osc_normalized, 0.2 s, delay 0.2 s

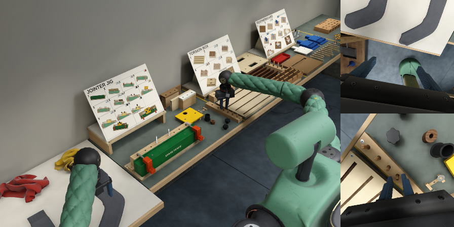R 851 -632 52, 0 0 -100, 50 87 0, 24. L 599 448 274, 0 0 -100, 0 -100 0, 110. Base. Camera -220 821 1264, 60 -56 -58, -69 -72 -3

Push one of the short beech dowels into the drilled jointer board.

[0.004, 0.001, -0.002, 0.000, 0.000, 0.000, 0.57, 0.000, 0.000, 0.000, 0.000, 0.000, 0.000, -1.00, 0.000, 0.000, 0.000]
